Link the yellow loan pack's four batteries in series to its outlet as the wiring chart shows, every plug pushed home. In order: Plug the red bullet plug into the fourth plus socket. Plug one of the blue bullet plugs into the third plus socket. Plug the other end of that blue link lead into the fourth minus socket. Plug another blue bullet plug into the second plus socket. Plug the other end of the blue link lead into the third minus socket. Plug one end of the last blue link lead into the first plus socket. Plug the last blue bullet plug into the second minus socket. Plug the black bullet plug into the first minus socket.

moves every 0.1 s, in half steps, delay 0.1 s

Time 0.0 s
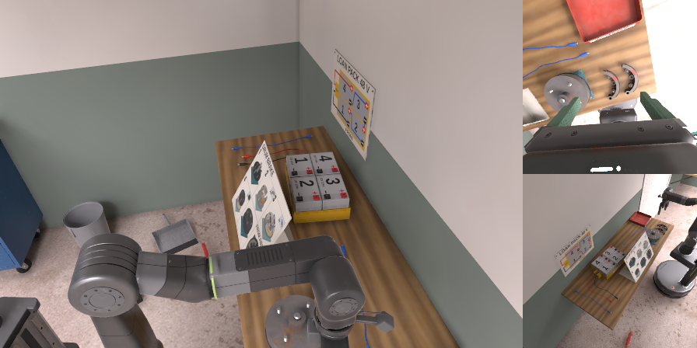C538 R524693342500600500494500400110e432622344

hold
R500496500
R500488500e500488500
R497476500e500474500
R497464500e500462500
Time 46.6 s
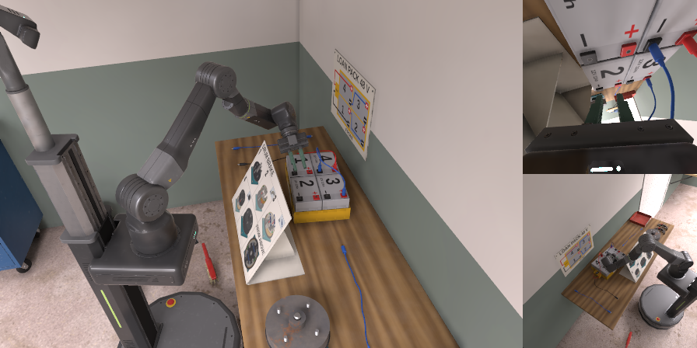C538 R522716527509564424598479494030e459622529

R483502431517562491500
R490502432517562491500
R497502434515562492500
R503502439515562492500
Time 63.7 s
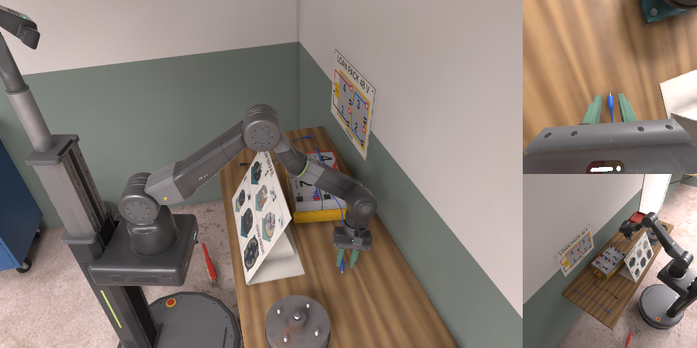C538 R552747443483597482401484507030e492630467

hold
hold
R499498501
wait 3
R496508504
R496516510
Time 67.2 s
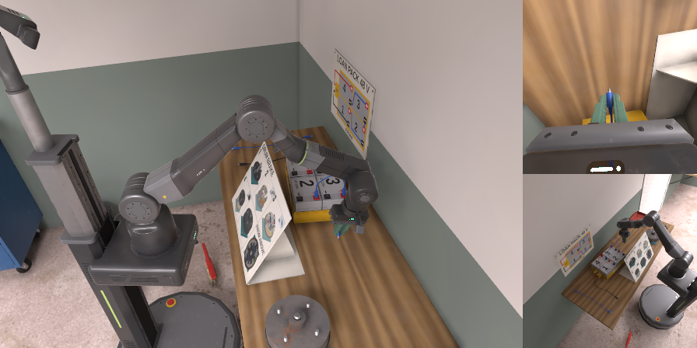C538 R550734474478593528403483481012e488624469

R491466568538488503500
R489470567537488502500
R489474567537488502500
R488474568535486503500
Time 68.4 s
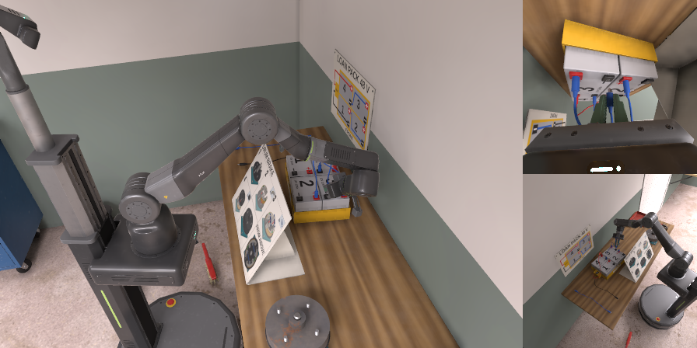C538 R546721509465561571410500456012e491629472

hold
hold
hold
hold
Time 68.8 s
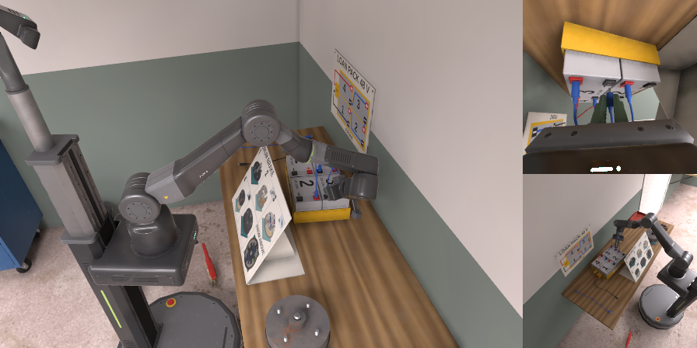C538 R546722509466561571410501456012e491629472

hold
R497504497
R497510497503500500500
R497514500
R497514500
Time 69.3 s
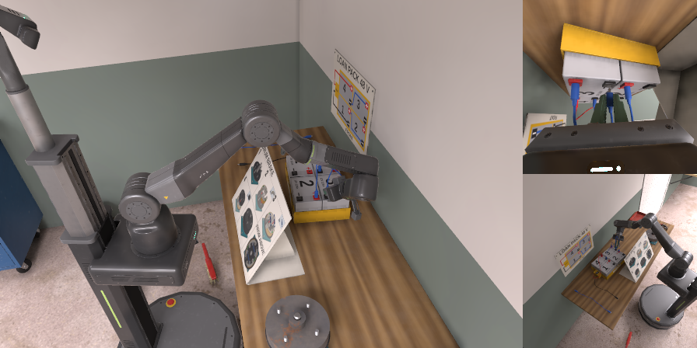C538 R546724509466560572410501456012e492631471

R499516499
R499518499
R497520500
R497522500
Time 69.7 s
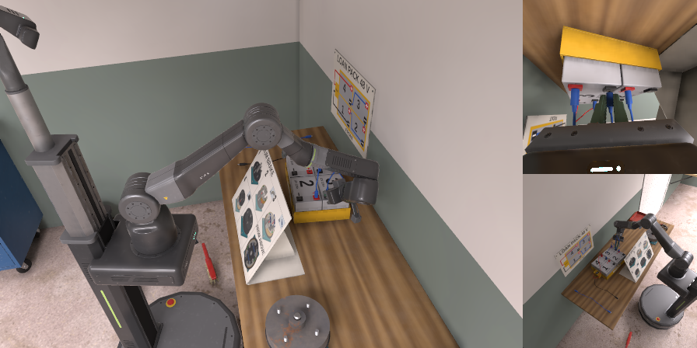C538 R546726509465559573410501456012e493632471

hold
hold
R497508500
R497502500
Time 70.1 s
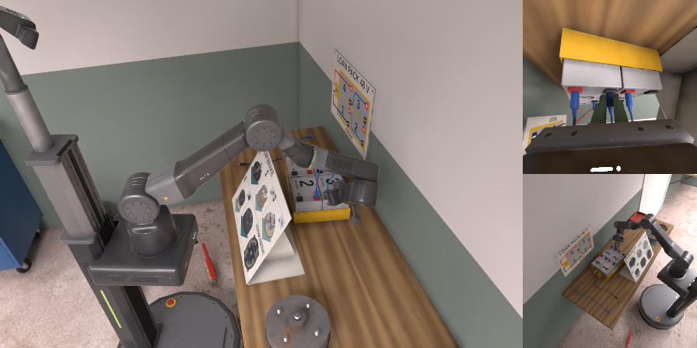C538 R546726509465559573410501456012e494633471

hold
hold
R497498500500500500500
hold
hold
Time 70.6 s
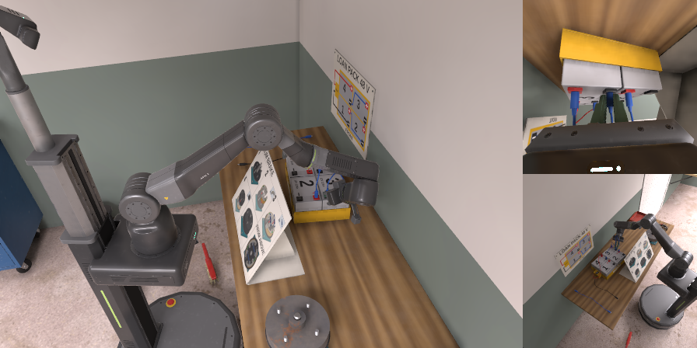C538 R546726509465560572410501456012e493632471

hold
R499498499500500500513
R499500499499500499500
R499502499
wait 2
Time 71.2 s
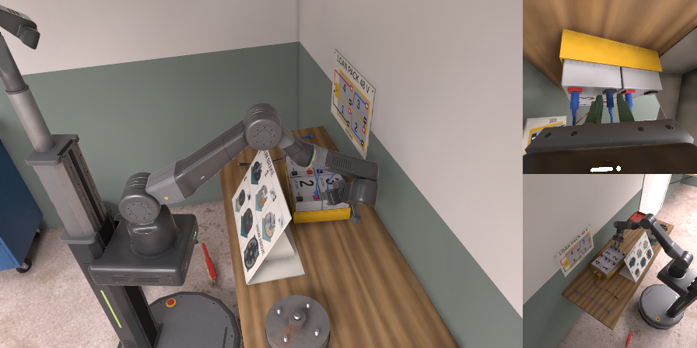C538 R546727509465560572410501456025e493632471

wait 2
R497500500
hold
R497498500
R500492494
R505480483
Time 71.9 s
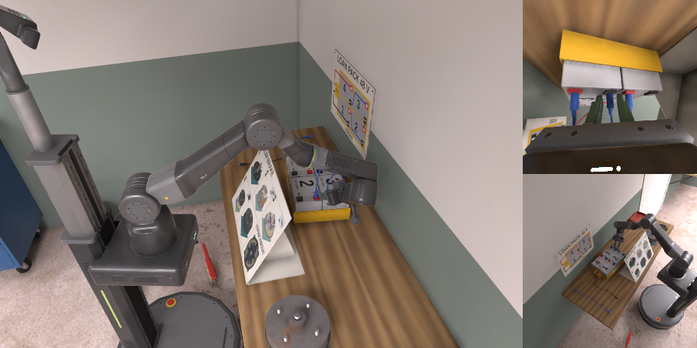C538 R547726508466560572410501456025e493632471

R510462469500498500500
R513438452500496500500
R500420442499492499500
R469408440497484497500
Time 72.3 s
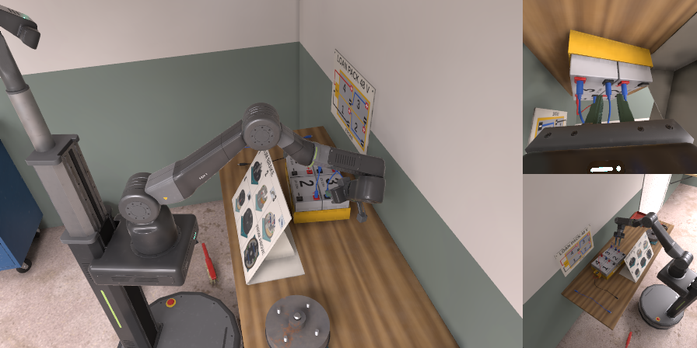C538 R548712497463561570412501452025e491628467

R439406454494476497500
R417406477493472499500
R413412508493468499500
R421424546494468500500
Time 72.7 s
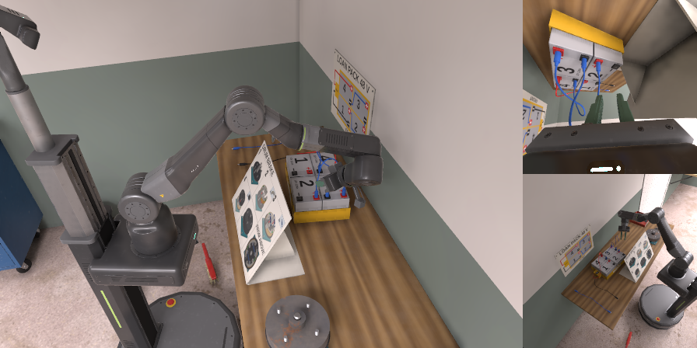C538 R533695493452564560422501437025e479612468

R433440580494470500505
R445458602497474500500
R452474612499478501500
R455492614497478503500
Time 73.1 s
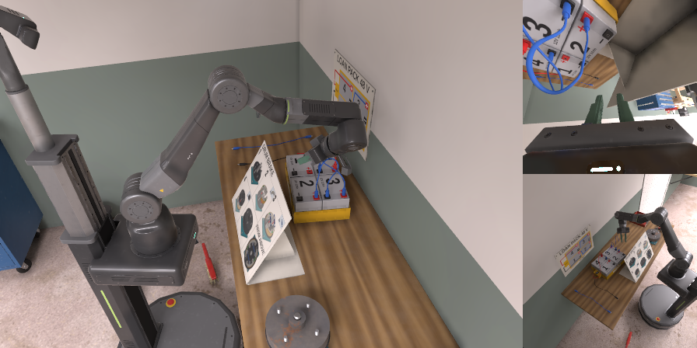C538 R521686513442566548435499424030e471605480

R455508614497478503500
R454522613497478503500
R452532609497480503500
R452540606497480503500
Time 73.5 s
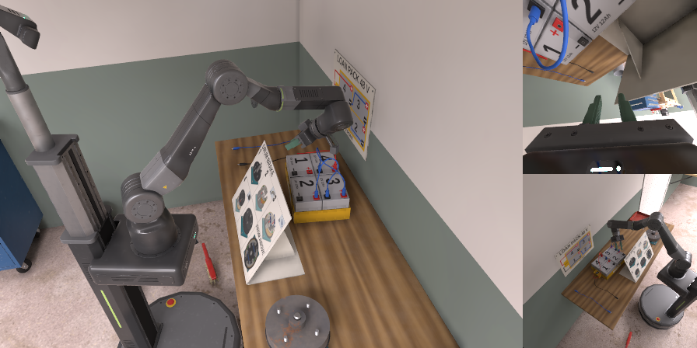C538 R512690538434566536449495414030e470609495

R452544603499480501500
R451546602500482500500
R451544602500484500500
R449544600499484499500
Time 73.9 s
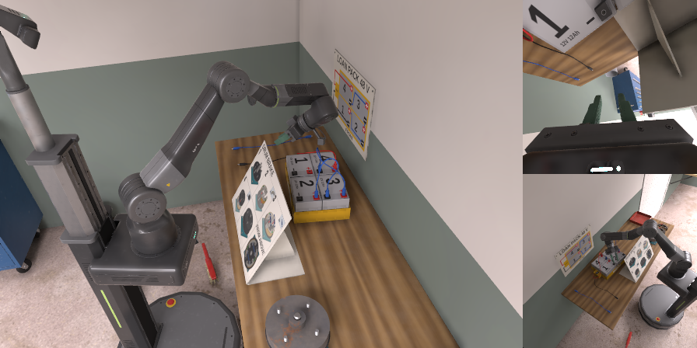C538 R502700561429566525462493408030e469616511

R449544600498484496500
R446544601500484494500
R442546599501484496500
R440548595501486496500
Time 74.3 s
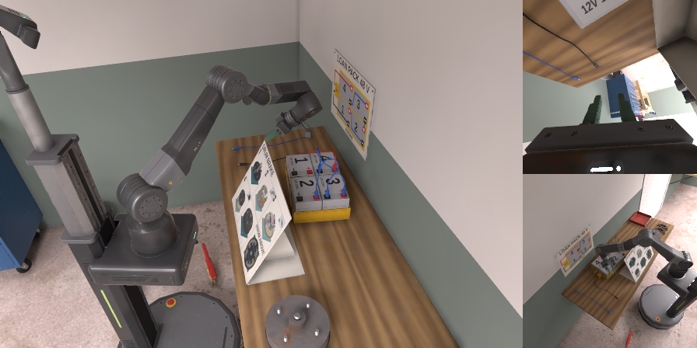C538 R490710583428568515473493404030e465625527

R439550594503486494500
R436552591503486494500
R435554590503486494500
R433552591504486493500
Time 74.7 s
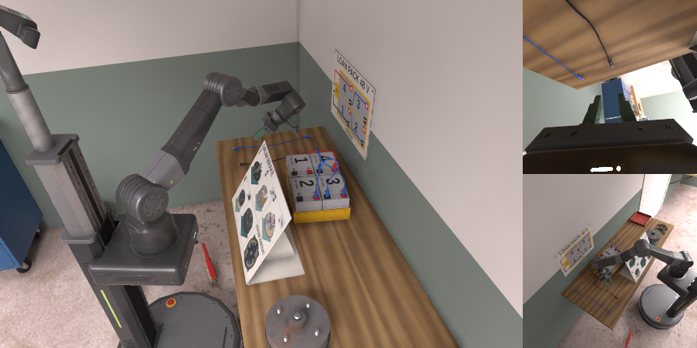C538 R476723605430571507485495401030e458636541

R432550590504486490500
R432546587504486490500
R433546580504486490500
R440548567505488491500
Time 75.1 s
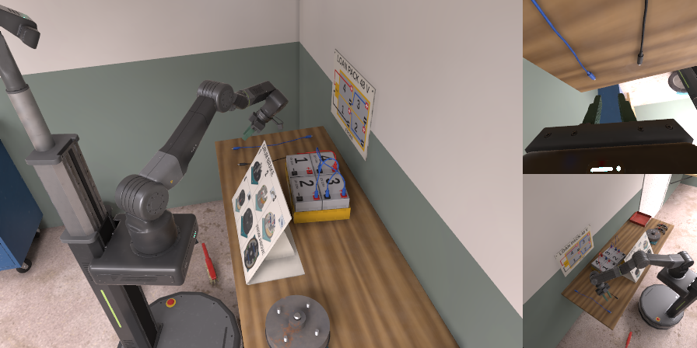C538 R463732622434575502495498400030e449649553

R449548551504492493500
R460546534503494494500
R469544521
R483536509
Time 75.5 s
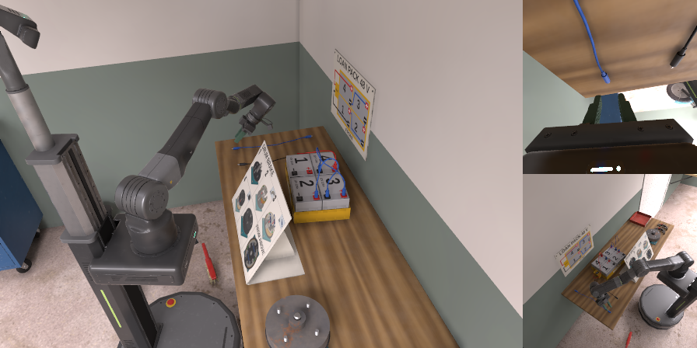C538 R454743630437578500500500400030e443658559

R490526502
R496512499
hold
hold
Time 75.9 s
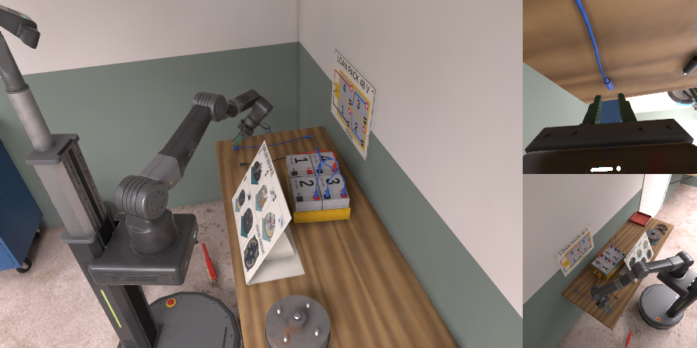C538 R453747631437578500500500400030e443660560

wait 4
R498498496
hold
hold
hold
R501506499
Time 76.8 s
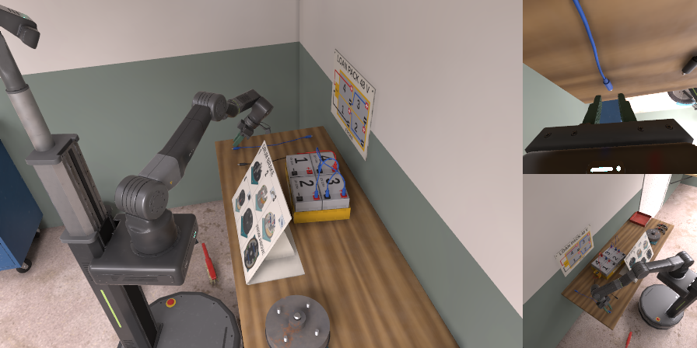C538 R453747631437578500500500400030e443660560

R501516499
R500522497
R499520499
R499516499501500499500
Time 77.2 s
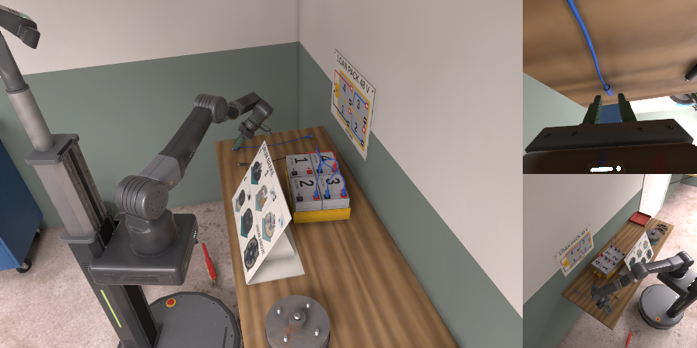C538 R453751631437578500500500400030e443663561

R499514499
R500508497
R500504497
hold
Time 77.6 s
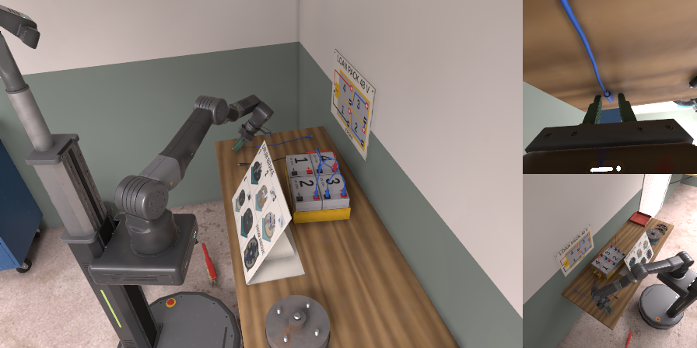C538 R453753631437578500500500400030e443664561

R499500499500500500470
hold
hold
hold
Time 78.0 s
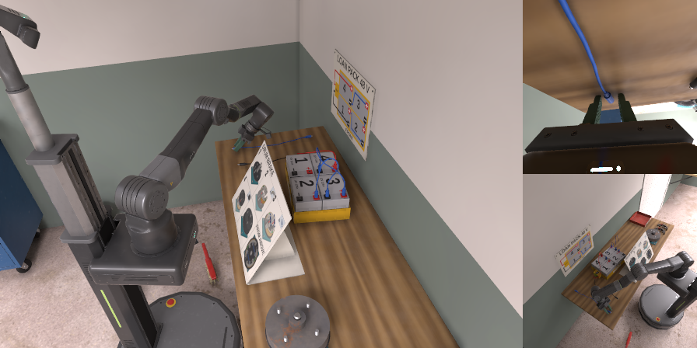C538 R453753631437578500500500400030e443665561

hold
hold
hold
hold
hold
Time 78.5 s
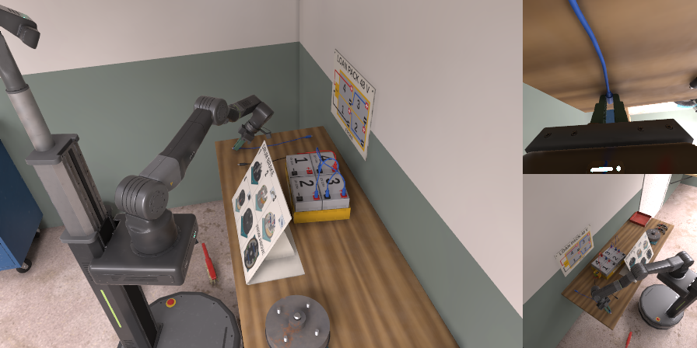C538 R453753631437578500500500400012e443664561

hold
R500474492497500497500
R501454482494502495500
R500452459487504485500
R502464436481506476500
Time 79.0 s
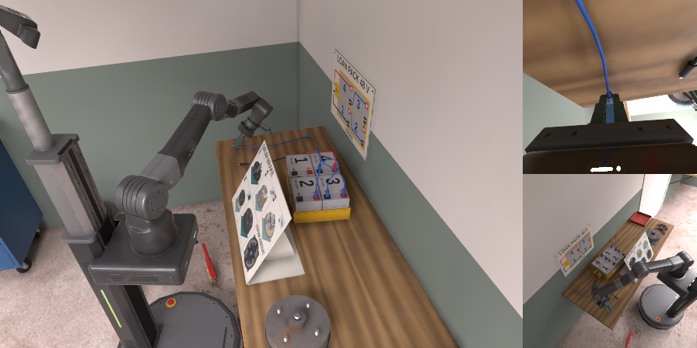C538 R454747627441581497498495400012e442655559

R505474419478506471500
R504482408477506470500
R501484400475506471500
R503480392477506470500
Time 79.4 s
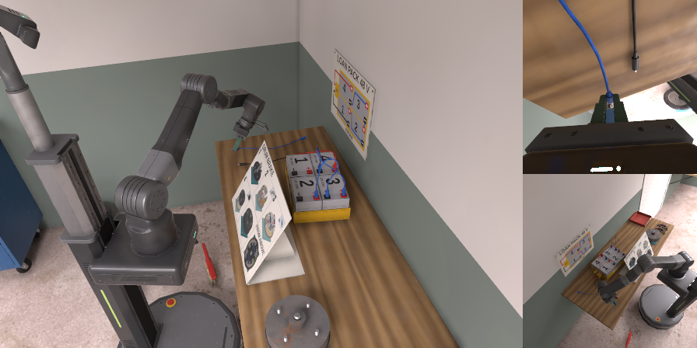C538 R455742608459590486490480402012e436635553

R505476389478506468500
R507472388478506468500
R512474391481506468500
R521476396482506467500
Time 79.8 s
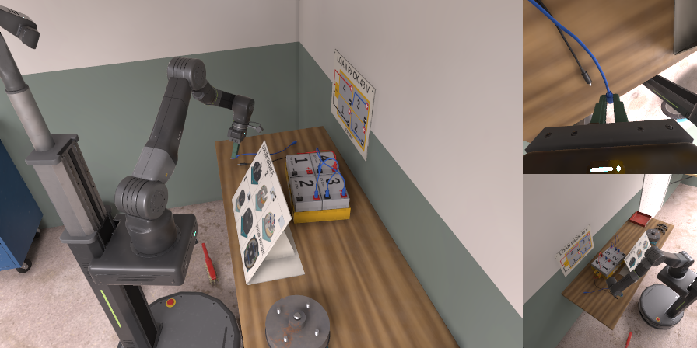C538 R457737582482594473478469407012e430618544

R536476404483506465500
R547472415485504464500
R565468429488504464500
R579466443492506462500
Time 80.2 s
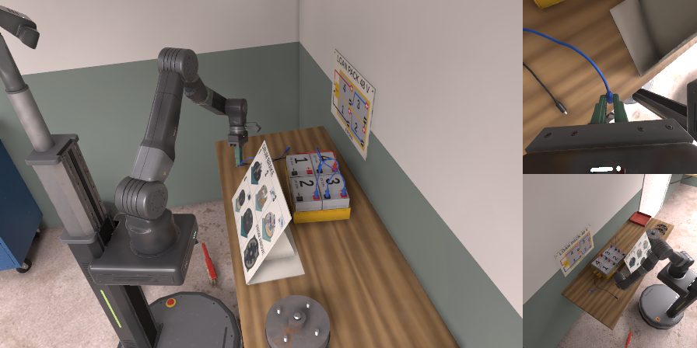C538 R469730565505593464466468412012e428609537

R592466455493506461500
R599466465493504461500
R605468473496504460500
R608470479499504460500
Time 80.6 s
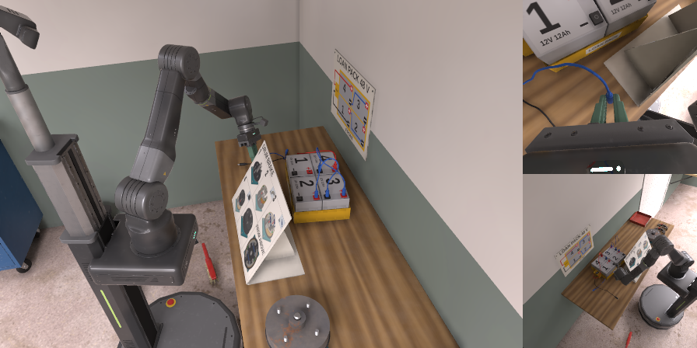C538 R490724559529587460455476414012e432607532

R613470480499502460500
R614472478499502463500
R612474474500502465500
R608474470499502466500
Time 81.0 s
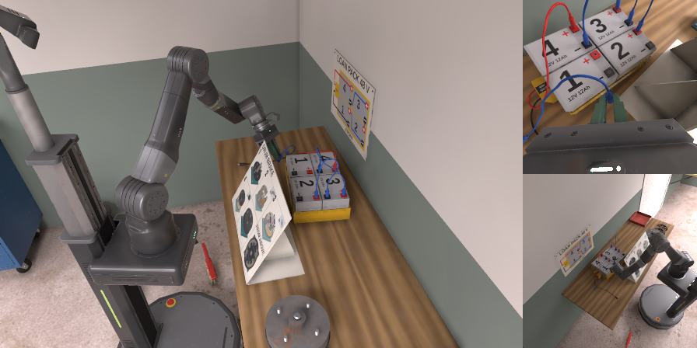C538 R514718554549577459449488415012e440609530

R601478466499502469500
R591486465499504472500
R571506468499504477500
R552522475500502483500
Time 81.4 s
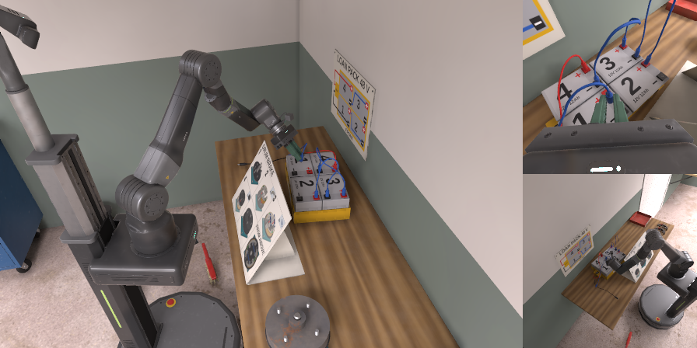C538 R531717547561567457445497417012e449612528

R529528484500500489500
R511526491
R501516496
R499504499
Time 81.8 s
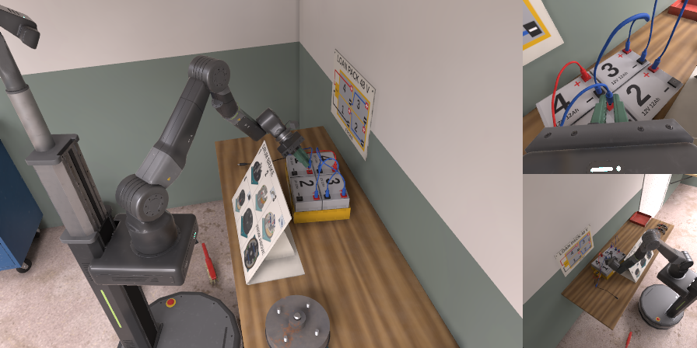C538 R534722546563564457445498416012e453617529

hold
hold
hold
hold
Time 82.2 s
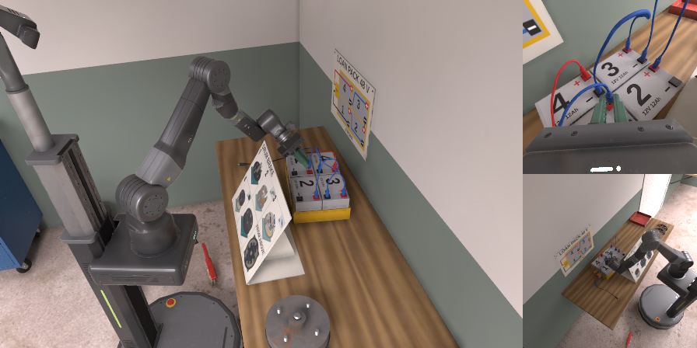C538 R534722546563565457445498417012e453617529

R499504499500500497500
R500510500498500493500
R500514500
R499516499
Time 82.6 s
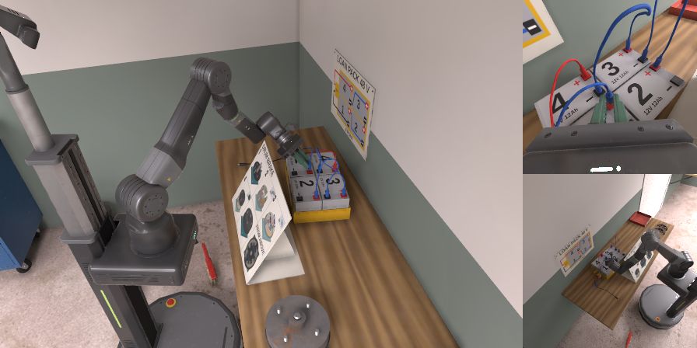C538 R534724546565562456445499417012e454619530

R499514499
R499516499
R499518499
R499520499
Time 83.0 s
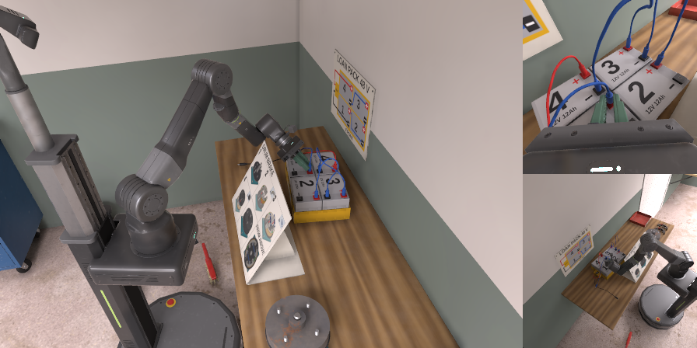C538 R534726546566561456445500417012e454620531

hold
hold
R499504499
R499500499
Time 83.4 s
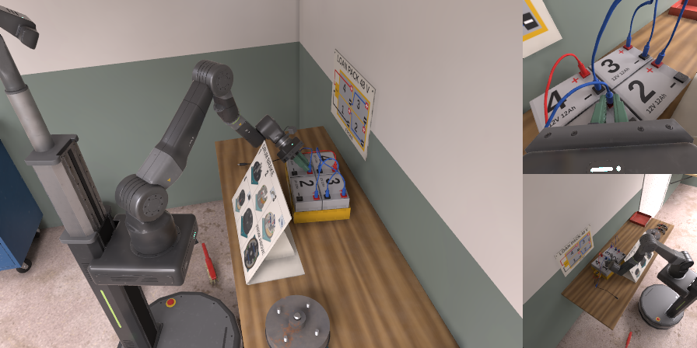C538 R534727546566561456445499417012e455621532

R499498499
hold
hold
R499498499500500500513
hold
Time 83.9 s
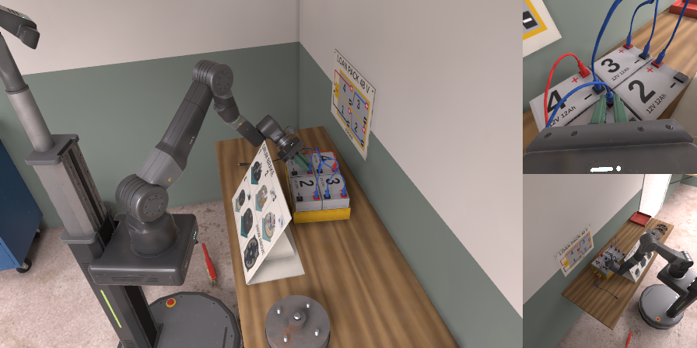C538 R534727546565562456445499417012e454620531

hold
hold
hold
R497500497
hold
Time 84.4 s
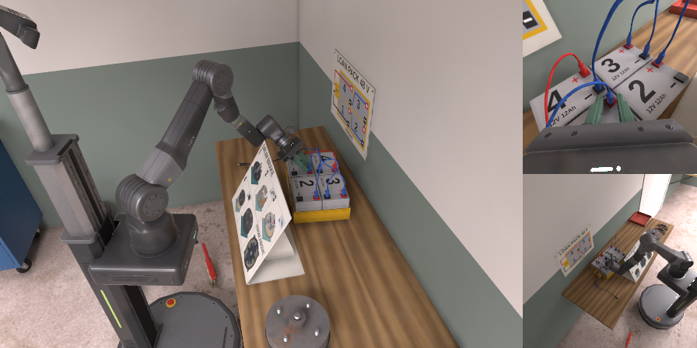C538 R534727546565562456445499417025e454620531

hold
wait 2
R493488502
R482474510
R467458524503500500500
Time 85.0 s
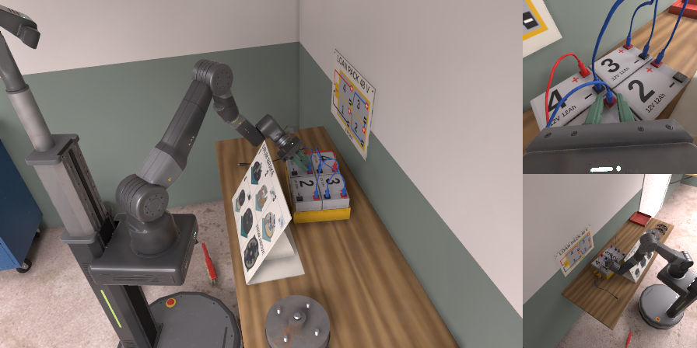C538 R533725547565562456445499417025e453619531

R452442537504502501500
R446452548511506505500
R454484558522510512500
R466514562529512516500
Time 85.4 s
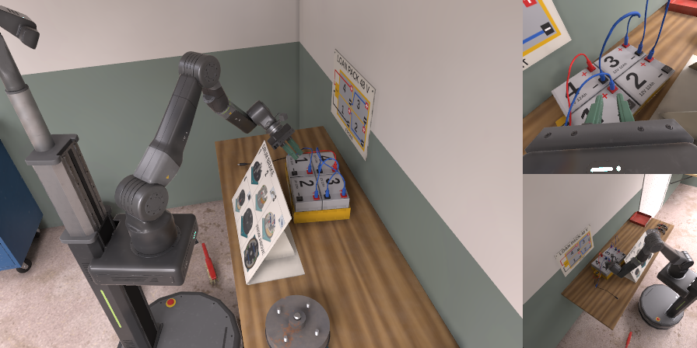C538 R522717559559571461441505420025e444613532

R478522564533514517500
R483518567533514517500
R486508570532514519500
R489504570530516518505
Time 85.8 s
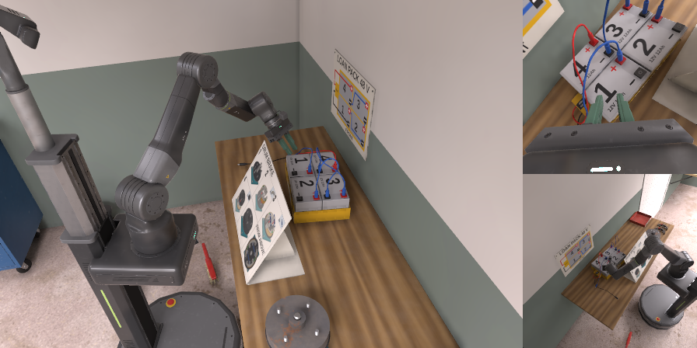C538 R519721574545585474431515429025e443615535

R491508568532516516500
R492514567533514517500
R492520564532514519500
R490528563532514519500
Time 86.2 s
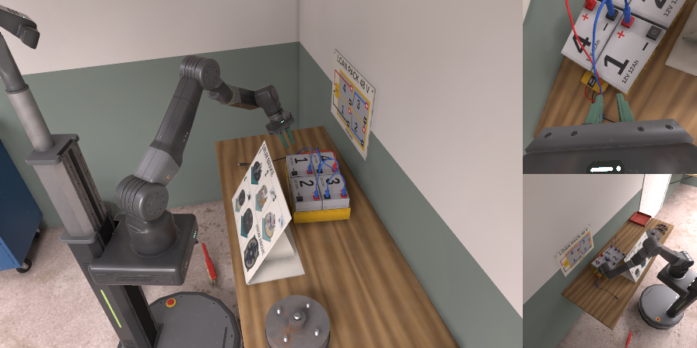C538 R517725589531595490421520442030e445619537

R490534563532514519500
R490538563530514520500
R492538564530514520500
R493536560529514519500
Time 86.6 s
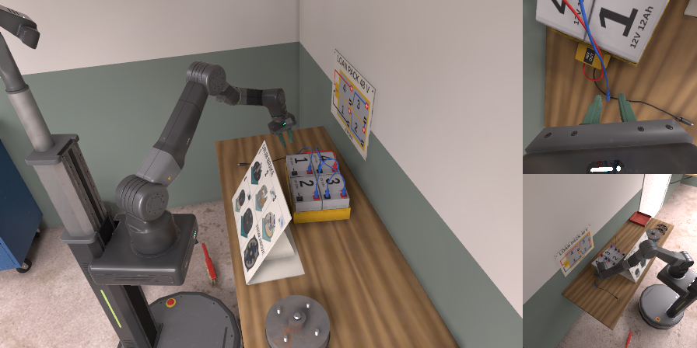C538 R515732601518598507414519453030e449626541

R494530553527512518500
R495532540523510516500
R499544527517508511500
R500548514510506507500
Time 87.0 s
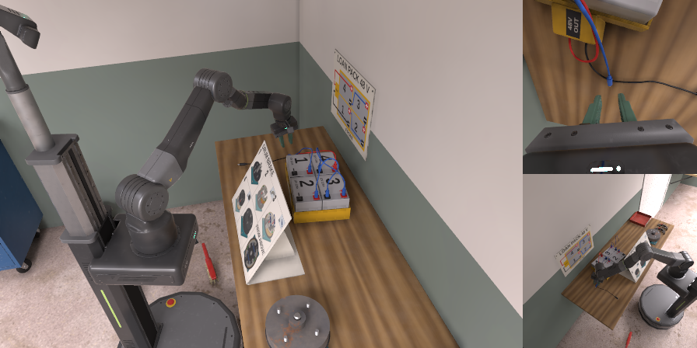C538 R515740610509597521408516464030e453634543

R502540504
R500524497501500501500
hold
hold
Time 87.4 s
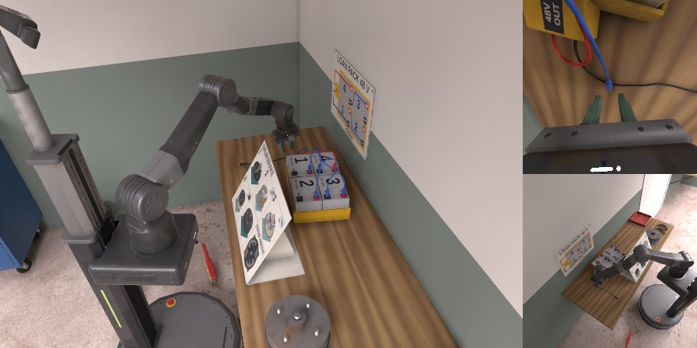C538 R515746611507597523408515465030e455638544

R499498499
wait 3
R501506496501500499500
R505514491
R505518489503498500500
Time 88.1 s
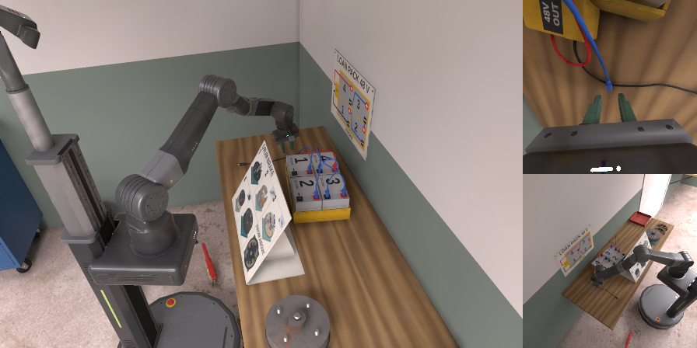C538 R516748611507597524408516465030e455639544

R505516489
R504514490
R504510493
R501506496
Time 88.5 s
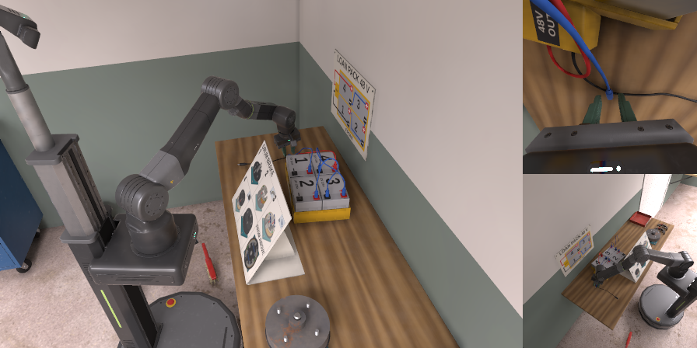C538 R517752609507597525408516464030e457640544

R498504496
hold
hold
R499496499500500500470
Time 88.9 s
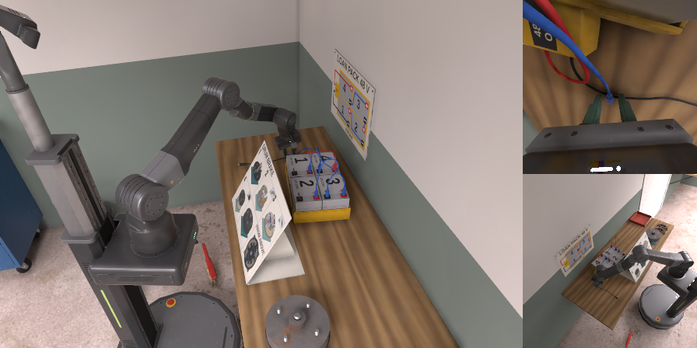C538 R517753609507597525408516464030e457640544

hold
R499498499
hold
hold
